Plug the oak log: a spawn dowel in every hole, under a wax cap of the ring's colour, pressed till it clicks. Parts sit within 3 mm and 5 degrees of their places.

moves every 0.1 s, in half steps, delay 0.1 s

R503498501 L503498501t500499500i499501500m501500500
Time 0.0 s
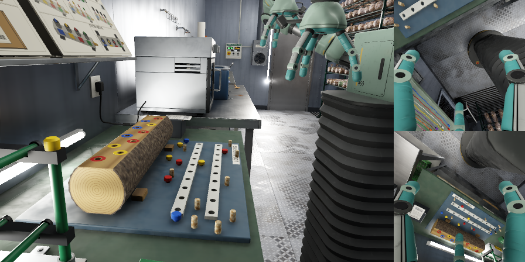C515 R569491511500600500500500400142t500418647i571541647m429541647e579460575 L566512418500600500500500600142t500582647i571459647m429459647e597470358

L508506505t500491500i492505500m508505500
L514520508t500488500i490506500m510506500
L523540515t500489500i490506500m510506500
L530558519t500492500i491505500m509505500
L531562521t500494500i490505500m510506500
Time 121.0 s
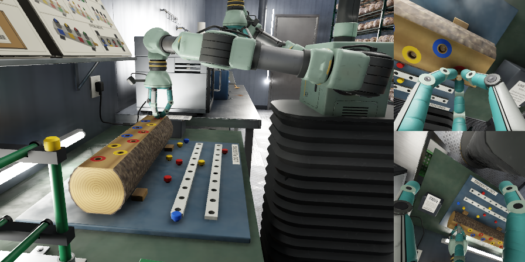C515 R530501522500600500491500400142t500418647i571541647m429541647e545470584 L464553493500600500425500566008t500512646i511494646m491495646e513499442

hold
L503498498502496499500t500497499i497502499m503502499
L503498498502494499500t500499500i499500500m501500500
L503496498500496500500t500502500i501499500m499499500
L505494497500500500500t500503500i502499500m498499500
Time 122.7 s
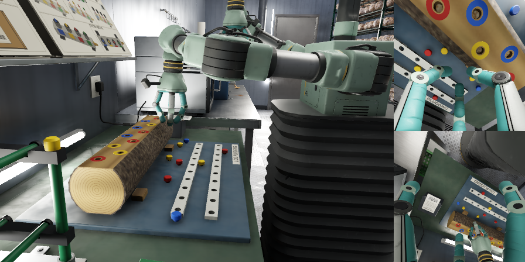C515 R530501522500600500491500400142t500418647i571541647m429541647e545470584 L477554468493600501407493536030t500523646i520489646m480489646e514504406

L541566420503468505500
L535566433503472505500
L524556451502478503500
L518544464501484502500
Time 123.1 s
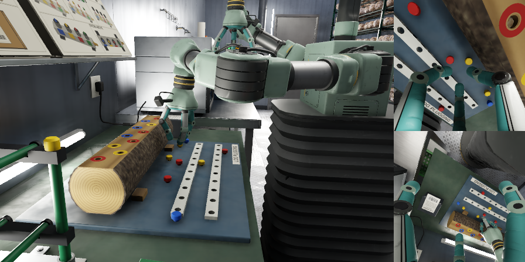C515 R530501522500600500491500400142t500418647i571541647m429541647e545470584 L484564454489599502402489517030t500523646i520489646m480489646e520513390

L511526479501490502500
L507512491
hold
hold
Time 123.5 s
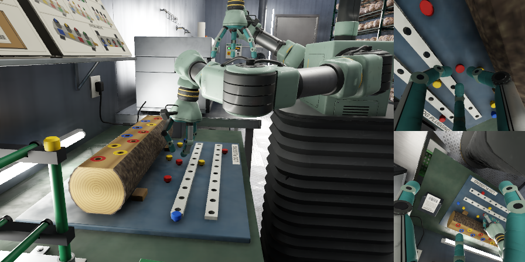C515 R530501522500600500491500400142t500418647i571541647m429541647e545470584 L487570449488599502401488510030t500523646i520489646m480489646e523518385

hold
hold
hold
L501496502
L500496504
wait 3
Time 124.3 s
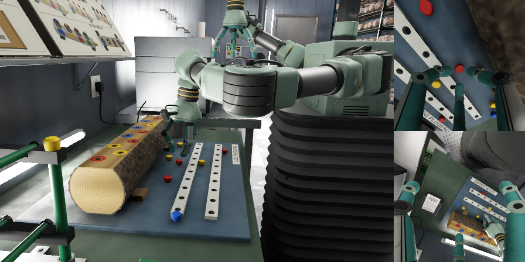C515 R530501522500600500491500400142t500418647i571541647m429541647e545470584 L486570449488599502401488510030t500523646i520489646m480489646e523518385

hold
L502512499
L500524500
L500536500
L498536501
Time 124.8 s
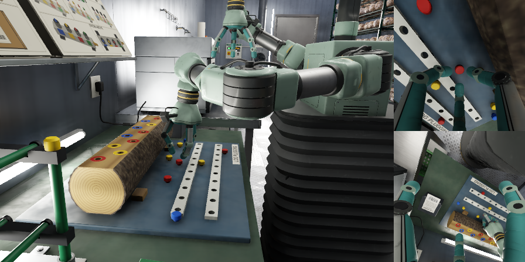C515 R530501522500600500491500400142t500418647i571541647m429541647e545470584 L486573449488599501401488510030t500523646i520489646m480489646e523519385

L498530501
L498522501
hold
hold
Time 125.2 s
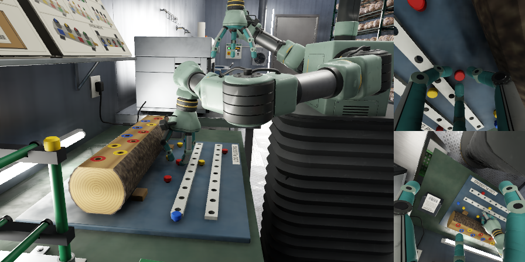C515 R530501522500600500491500400142t500418647i571541647m429541647e545470584 L486577450488599501401488510030t500523646i520489646m480489646e523522385

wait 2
Lt500495500i496502500m504502500
hold
Li496502500
Lt500495500i496502500m504502500
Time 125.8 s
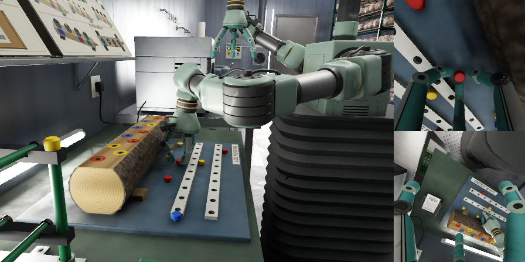C515 R530501522500600500491500400142t500418647i571541647m429541647e545470584 L485578450488599502401488510023t500519646i517490647m483490646e523522386

Lt500495500i496502500m504502500
Li496502500m504502500
Lt500499500i499500500m500501500
Lt500497498i495503497m504503497
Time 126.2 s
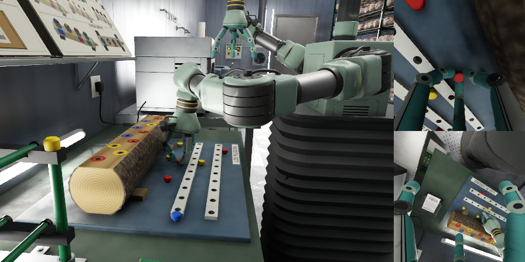C515 R530501522500600500491500400142t500418647i571541647m429541647e545470584 L485578450488599502401488510017t500516647i515491647m485491647e523522386

Lt500494496i491505495m508505495
Lt500492496i490506494m511506494
L503492501m510505495
L504480500
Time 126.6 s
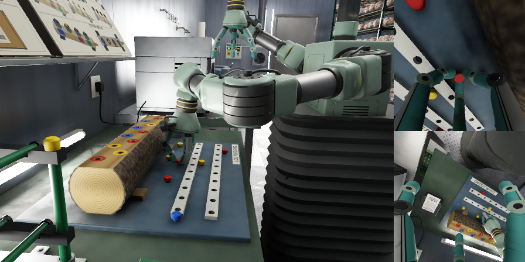C515 R530501522500600500491500400142t500418647i571541647m429541647e545470584 L485578450488599502401488510015t500515646i514492646m486492646e523522386

L503464505500502500500
L499454514499506498500
L492444533499512498500
L484434551499518498500
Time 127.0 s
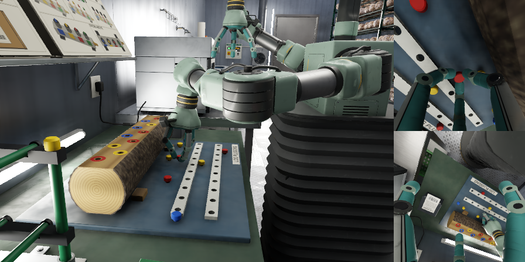C515 R530501522500600500491500400142t500418647i571541647m429541647e545470584 L486574450488599502401488511015t500515646i513492646m486492646e523520386

L476424573499522498500e465458574
L466416588499524498500e461450591
L460414601499526498500
L454418606500528500500
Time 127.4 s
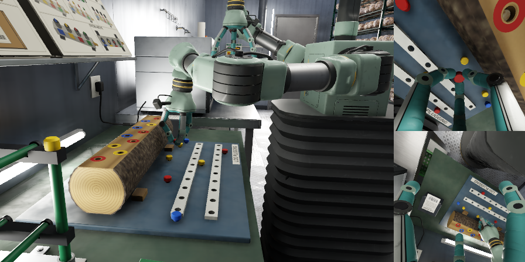C515 R530501522500600500491500400142t500418647i571541647m429541647e545470584 L482563460489599502403489521015t500515646i513492646m486492646e518513395

L451430606500528500500
L450446604500528500500
L449460598500526500500
L454476590501522502500
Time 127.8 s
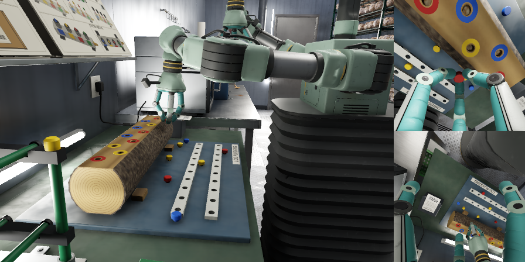C515 R530501522500600500491500400142t500418647i571541647m429541647e545470585 L473552477491600504407490536015t500515646i513492646m486492646e513503414

L457486577501518502500
L467492562501516502500
L478496541
L489496521501506502500
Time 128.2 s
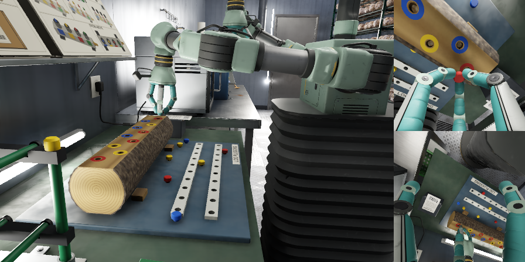C515 R530501522500600500491500400142t500418647i571541647m429541647e545469585 L465549491492600505412490547015t500515646i513492646m486492646e512499433

hold
hold
hold
L503498498
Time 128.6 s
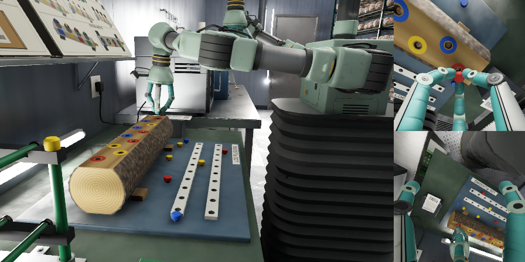C515 R530501522500600500491500400142t500418647i571541647m429541647e545469585 L464549493491599505413490549015t500515646i513492646m486492646e512499435

Li492506495m510504495
hold
L503498498
hold
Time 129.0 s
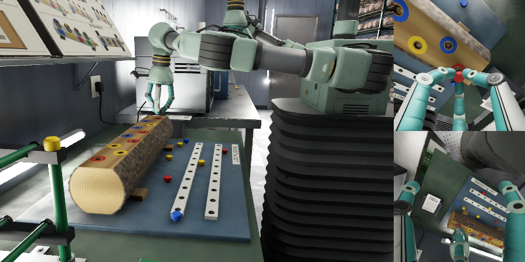C515 R530501522500600500491500400142t500418647i571541647m429541647e545469585 L464549493491599505413490549015t500515646i514492646m486492646e512499434

hold
L502508496
L502518496
L503524498
L503522498
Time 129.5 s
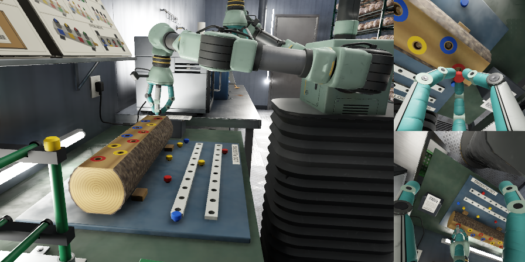C515 R530501522500600500491500400142t500418647i571541647m429541647e545470585 L464550493491599505413490549015t500515646i514492646m486492646e511501434

L502514499
hold
hold
hold
